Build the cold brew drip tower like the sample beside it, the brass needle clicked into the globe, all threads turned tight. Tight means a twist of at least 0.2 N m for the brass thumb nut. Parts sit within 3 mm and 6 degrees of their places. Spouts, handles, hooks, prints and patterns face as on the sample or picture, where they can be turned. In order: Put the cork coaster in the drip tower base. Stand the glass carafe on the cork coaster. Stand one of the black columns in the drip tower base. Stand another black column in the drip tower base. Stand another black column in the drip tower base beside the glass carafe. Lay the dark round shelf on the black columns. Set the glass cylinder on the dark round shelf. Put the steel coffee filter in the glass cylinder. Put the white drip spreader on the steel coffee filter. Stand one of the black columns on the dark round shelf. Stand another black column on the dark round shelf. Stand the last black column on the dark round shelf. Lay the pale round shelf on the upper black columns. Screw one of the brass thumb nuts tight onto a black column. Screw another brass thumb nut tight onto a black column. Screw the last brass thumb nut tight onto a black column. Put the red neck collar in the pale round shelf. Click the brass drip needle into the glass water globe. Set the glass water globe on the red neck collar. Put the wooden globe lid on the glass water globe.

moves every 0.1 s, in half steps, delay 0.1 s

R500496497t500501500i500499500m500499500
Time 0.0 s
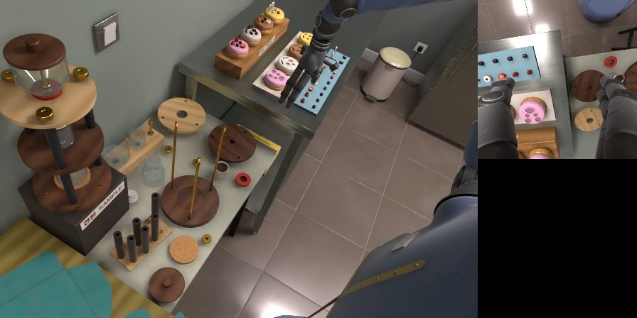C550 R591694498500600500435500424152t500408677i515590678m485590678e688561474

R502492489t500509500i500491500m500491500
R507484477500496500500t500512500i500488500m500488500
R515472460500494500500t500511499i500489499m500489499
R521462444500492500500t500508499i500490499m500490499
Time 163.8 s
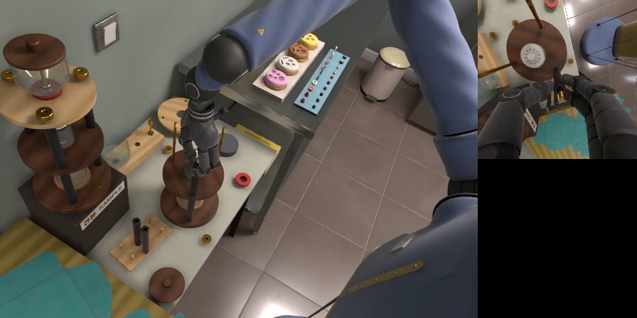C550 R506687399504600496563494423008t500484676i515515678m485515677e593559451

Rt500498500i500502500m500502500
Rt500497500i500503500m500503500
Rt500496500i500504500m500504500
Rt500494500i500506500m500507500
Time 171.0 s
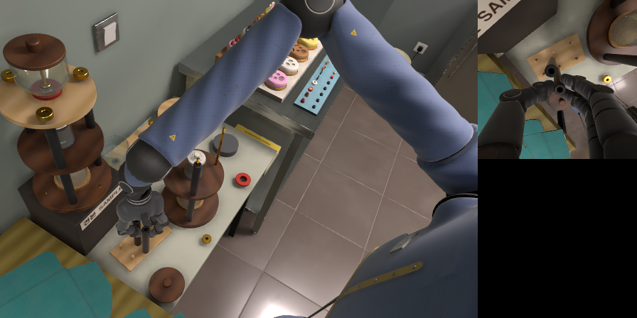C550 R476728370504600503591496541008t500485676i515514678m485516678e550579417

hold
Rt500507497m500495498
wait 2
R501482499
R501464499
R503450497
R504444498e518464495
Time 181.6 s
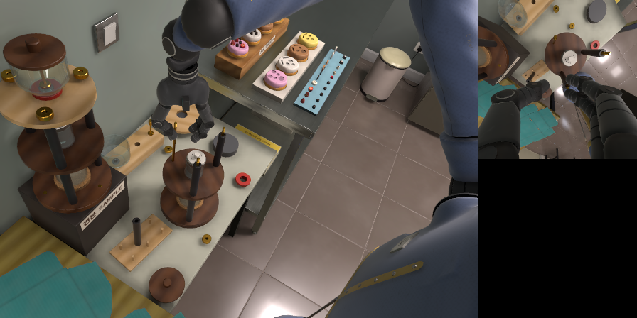C550 R493667402506600503598494521029t500474677i515525678m485525678e587547433

R455570443499504501500
R455572446500504503500
R459574447500504503500
R459576450e440556480
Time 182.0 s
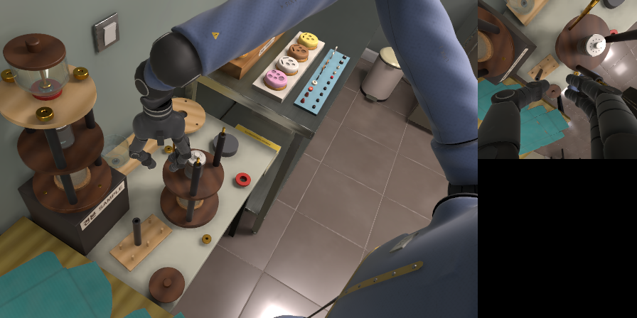C550 R482683390506600502598494518029t500474677i515525678m485525678e571558429

R461576451500502503500e441556476
R459578453e442560477
R464580457499502501500e444562479
R471578466
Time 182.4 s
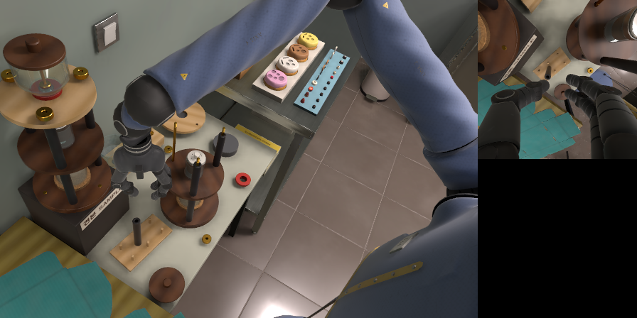C550 R474699381505600502599495516029t500474677i515525678m485525678e561568424

R483572477
R492554488500500503500
R500536494
R501516499
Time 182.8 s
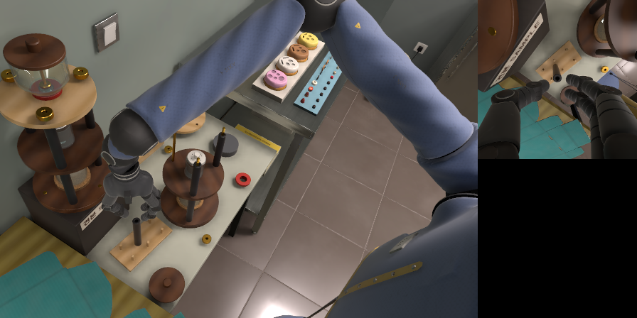C550 R469715375505600501599495516029t500474677i515525678m485525678e553579421

hold
hold
hold
R501510499
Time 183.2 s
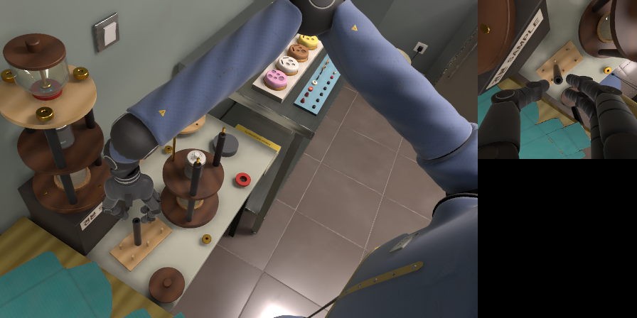C550 R469717375504600501599495516029t500474677i515525678m485525678e552580422

R501524499
R501532499
R501534499
R501532499
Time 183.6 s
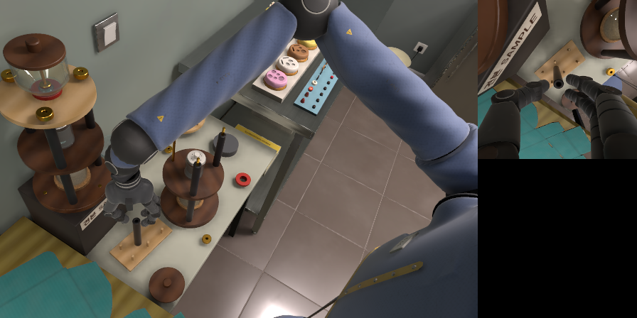C550 R469724376505600501599495516029t500474677i515525678m485525678e550585422

R501522499
R501510499
hold
hold
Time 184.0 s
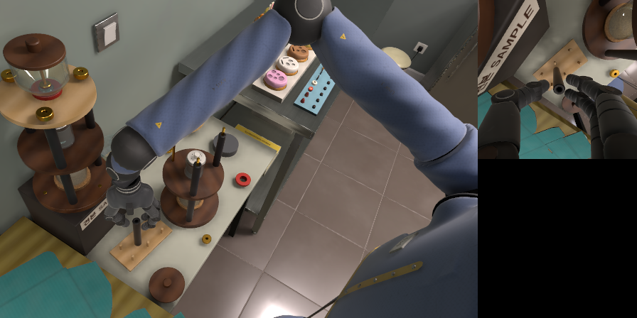C550 R469728376504600501599496516029t500474677i515525678m485525678e550587423

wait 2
Rt500504500i500496500m500496500
Rt500505500i500495500m500495500
Rt500505500i500495500
Rt500505500i500495500m500495500
Rt500505500i500495500m500495500
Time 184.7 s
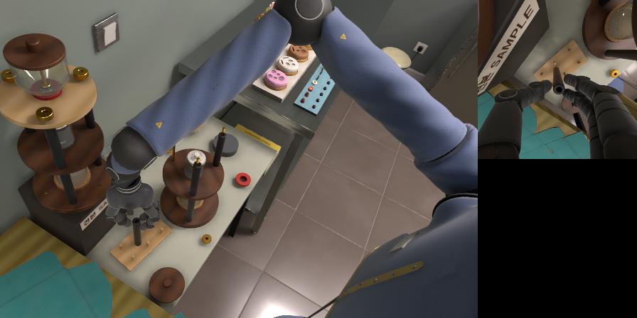C550 R469728376504600501599496516019t500479677i515520678m485521678e550587423

Rt500505500i500495500m500495500
Rt500505500i500495500m500495500
Rt500500499i500499500m500495500
Rt500503499i500498499m500499499
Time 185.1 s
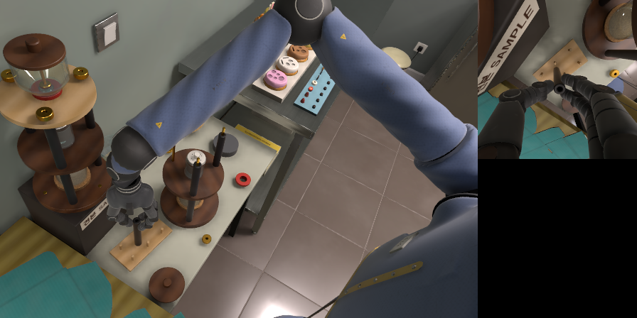C550 R469728376504600501599496516010t500483677i515516679m485516679e550587423

Rt500506497i500496498m500497498
Rt500508497i500495498
Rt500506498i500497499
Ri500496499
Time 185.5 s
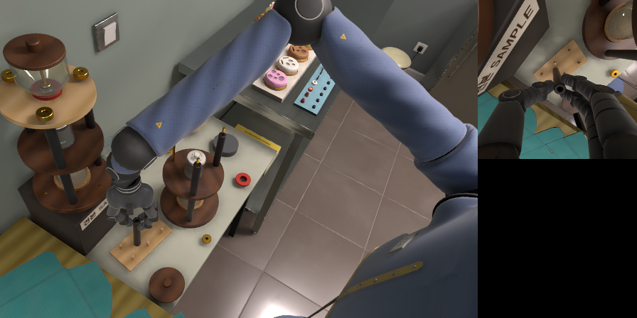C550 R469728376504600501599496516009t500484676i515515678m485516678e550587423

Rm500496499
Ri500495498
R500496497
R500480497
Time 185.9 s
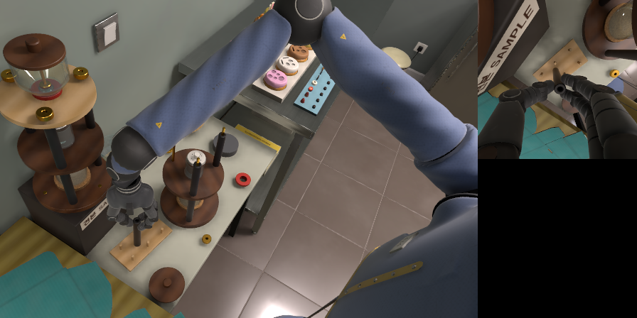C550 R469728376504600501599496516009t500484676i515515678m485515678e550587423

R501464499t500506498
R501450499e512470495
R501440499e515464495
R506430505i500495498e521460500
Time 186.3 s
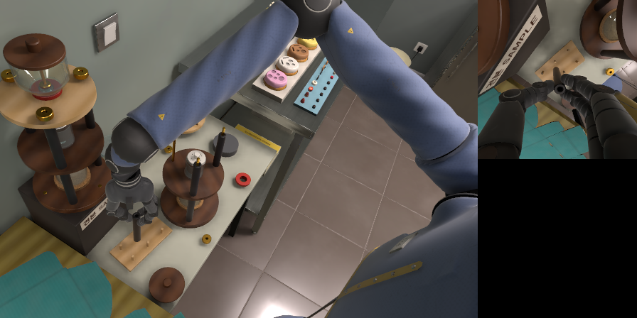C550 R469719376504600501599496516009t500484676i515515678m485515678e552582422

R508424518m500495498e529456507
R515418535500502500500e536452514
R518410546501504499500t500507497i500494498
R522408550
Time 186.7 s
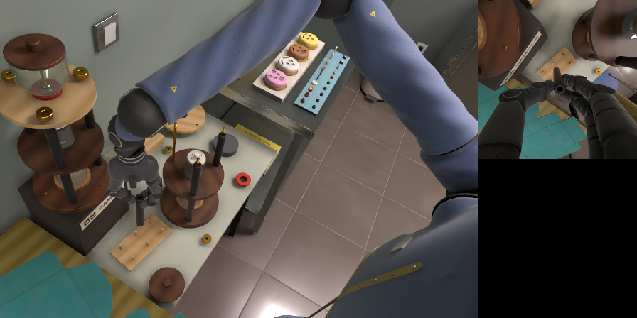C550 R472702382504600502599496515008t500484676i515515678m485515678e559571424

R522410547500502497500
R521410548
R521408548501504499500
R521408548
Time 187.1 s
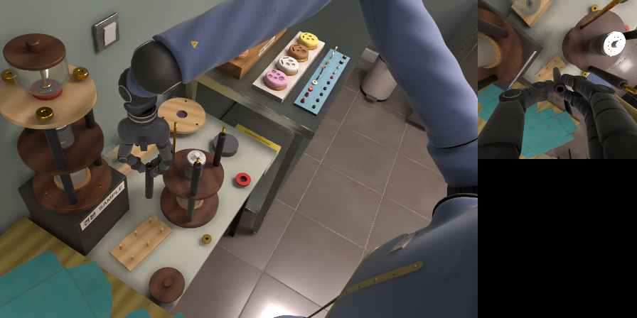C550 R477679395504600502599495512008t500484676i515515678m485515678e573557429

R521410548501502499500e542452495
R521410548501502499500e539452489
R519408547501504499500e538456488
R521408548
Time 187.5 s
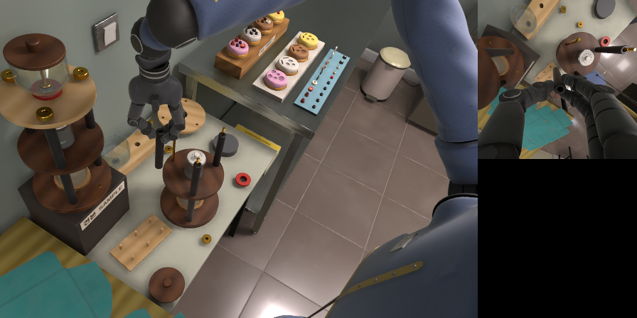C550 R481662405505600502599495511008t500484676i515515678m485515678e582548429

R521410548503502497500
R521410548501502496500
R518412546500504497500
R518420546
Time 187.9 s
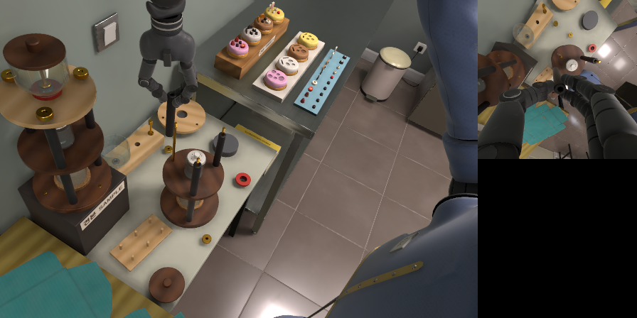C550 R486642416506600502599494509008t500484676i515515678m485515678e592538426

R519436542503502497500
R513478525
R505514507
R499520499
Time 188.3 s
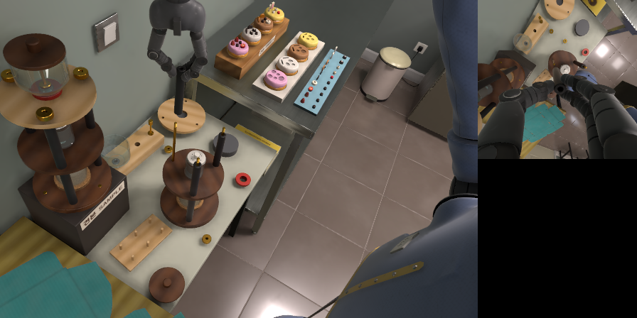C550 R490634424507600502599493507008t500484676i515515678m485515678e596533424

hold
R501498496501500501500
hold
hold
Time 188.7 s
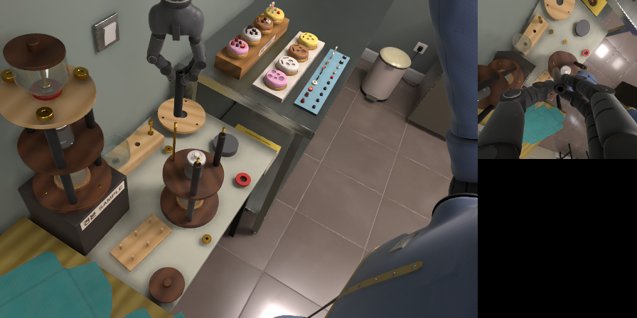C550 R489635424507600503599493507008t500484676i515515678m485515678e596534424

hold
R498498496
hold
hold
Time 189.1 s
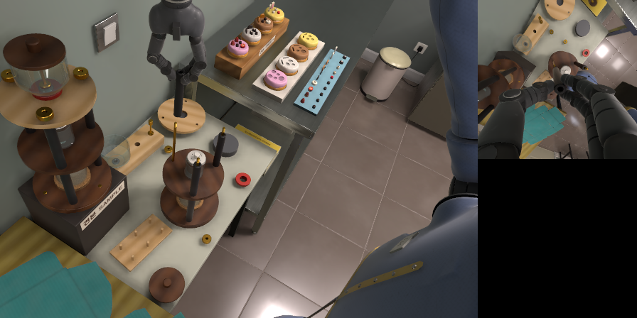C550 R489635424507600503600493507008t500484676i515515678m485515678e596534424

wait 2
R499510501
R495524506
R495528506499500501500
R497526503
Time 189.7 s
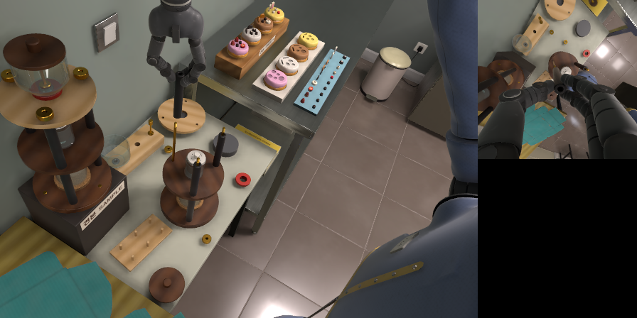C550 R489639426507600503600493507008t500484676i515515678m485515678e595536427

R500522500
R500518497
R501514496
R501514496
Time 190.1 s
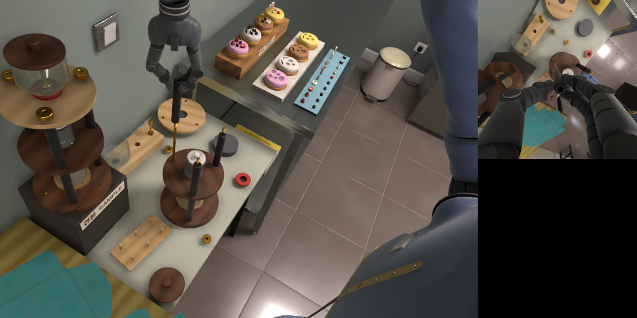C550 R488643426506600502600494507008t500484676i515515678m485515678e595538429

R500514497
R500514497e492506503
R501508496
hold
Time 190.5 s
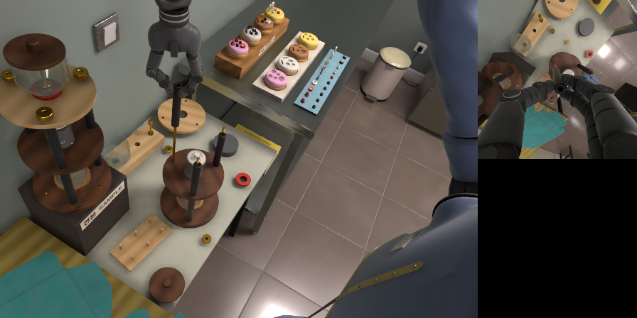C550 R488647426506600502600494507008t500484676i515515678m485515678e594539431

hold
hold
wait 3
R501498499
hold
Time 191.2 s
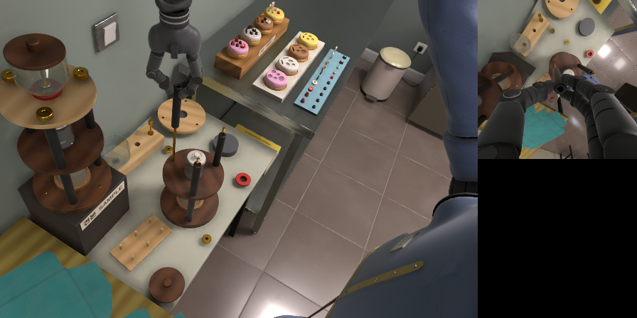C550 R488648426506600502600494507008t500484676i515515678m485515678e594539431

hold
hold
R501512496
R501530496
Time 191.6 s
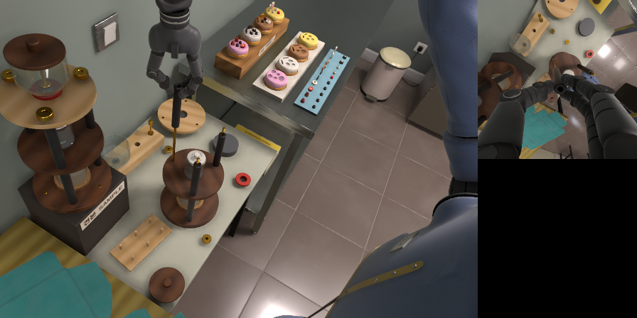C550 R488648426506600502600494507008t500484676i515515678m485515678e594540432

R500548497
R499558499
R500564497
R501564496
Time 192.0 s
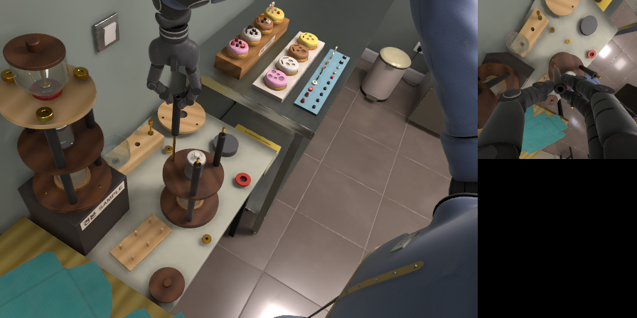C550 R488660427506600502600493507008t500484676i515515678m485515678e591546437

R501564496
R500562497
R501562496e480536517
R501558496e479532514
